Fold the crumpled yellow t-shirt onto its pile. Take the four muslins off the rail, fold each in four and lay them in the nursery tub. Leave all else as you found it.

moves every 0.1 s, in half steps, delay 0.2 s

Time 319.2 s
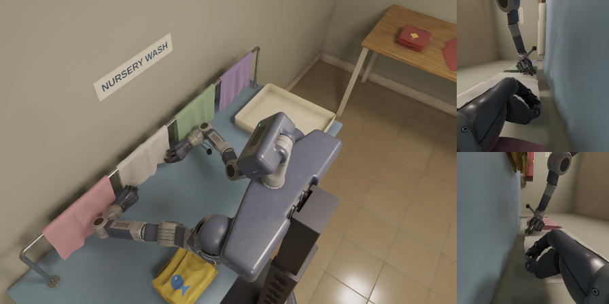C552 R430826490415552496484467407001t516535624i524549625m506553626r490540566l479539559e515795456 L392829445477552582417533456000t516463625i524449626m506448625r490460566l478461560e450790377

Rt500506500 Li499500500m500502499
Rt500508500 Lt501489496i498504499m499506497r500500499l501500499
Rt500507498i499500500m500495498 Lt501482493i497508497m499509495r500500497l501500497
Rt501513496i499496499m499492496r500501498l500500499 Lt502478491i496510496m499511494
Rt502519492i498492497m499489493r500500497l500500497 Lm499511494r500500497l501500497
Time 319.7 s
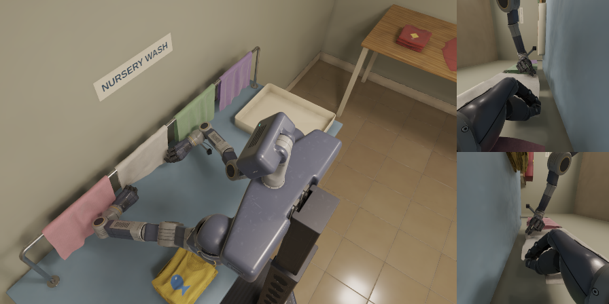C552 R430826490415552496484467407000t515538626i524549625m507551628r490540566l479539559e515795456 L392829445477552582417533456000t515461626i524451625m506449627r490460565l479461559e450790377

Rt502522491i497491496m498488493r500500497 Lr500500497
R511494493498504498500r500500497l501500497 L514492490500496498500l500500498
R527486482495508495500r500500497 L534480474497492494500r500500497l500500498
R540478473493512493500i498492497r500500497l501501498 L550472462493488489500l500500498
R545474470491514491500r500500497l500500498 L556464461493486489500r500499497l500499498
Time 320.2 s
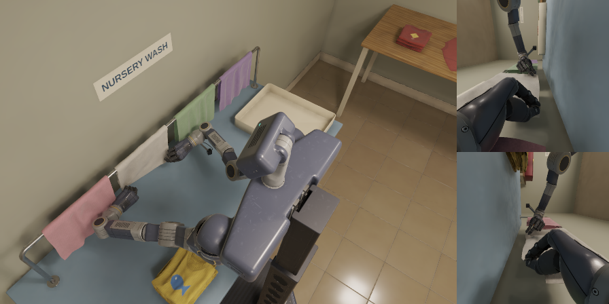C552 R431825490416554497482467407000t515539625i523548625m505549627r490540562l479539556e517798452 L393828444476553581418534454000t515461625i523452625m506449626r490460561l479461555e457794377

R543470470489514490500l500500498 L554460461493486489500l500499498
R540468471489514488500r500501498l500500498 L550456462494486487500r500499498e558526490
R538464473491512491500l500501498 L545454466494488487500r500499499l500499499
R538460475489512492500r500501498 L541452469496490487500t502479492l500499499
R538454477487510492500r499501499l500501499 L538448471498490486500r499499499
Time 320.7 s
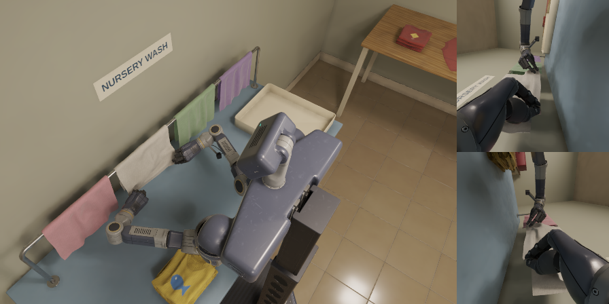C552 R443817482421562503467461414000t515539625i523547625m504549627r490540558l479540552e527806440 L408818433472562574429538441000t515461625i523451625m506449626r490459557l479460552e475804374

R536446475487508494500r499501499l500501499e515508482 L536444471500490486500r499499499l500499499
R536440475487510494500r500501499e510506483 L534440472500490486500r500499499
R536436477489510494500r500502499l500501500 L534436474500492486500r500498499
R533432478489508494500 L532434476498492486500
R531430480487508494500 L529432478498490486500
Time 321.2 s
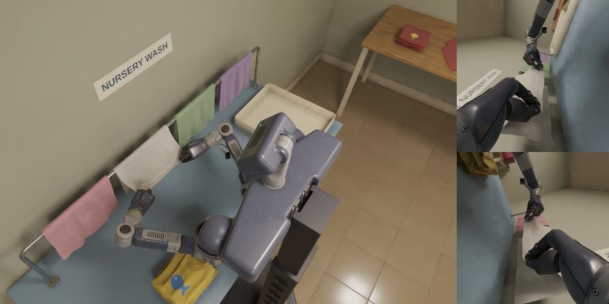C552 R453803475426567503455455423000t515539625i523547625m504549627r490542556l478541551e533808435 L418802425473567570441546434000t515461625i523451625m506448627r490458556l478458551e482807371

R529428480486510496500 L527430480500490486500
R527428482486510496500 L525430481500492486500e485494506
R525430483488508496500 L523432481500492488500e476496497
R524432485488506498500 L521432483501494490500e473496492
R522432485490506501500 L520432485505494491500e471496494
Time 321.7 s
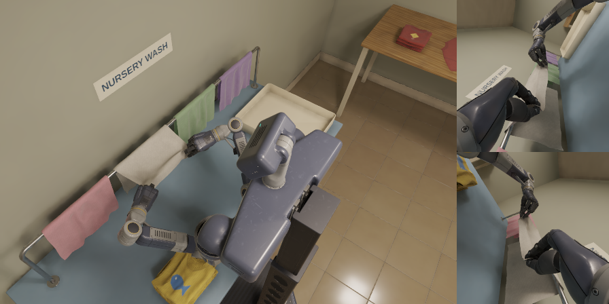C552 R461784470430571501447448433000t515540625i523547625m504549627r490543556l478542551e530807436 L425784419477571566453552428000t515461625i523451625m506448627r490457555l478458551e479806371

R522430485490506503500e475488523 L520432485505494491500e467494493
R520430485490506503500e483490534 L522432485505494491500e460492495
R520430487492506501500e486486542 L520430485505494493500e456486494
R520430489492506501500e483482548 L520428485505494493500e450482493
R520428489490506503500e483480552 L518428486505494491500e447478493
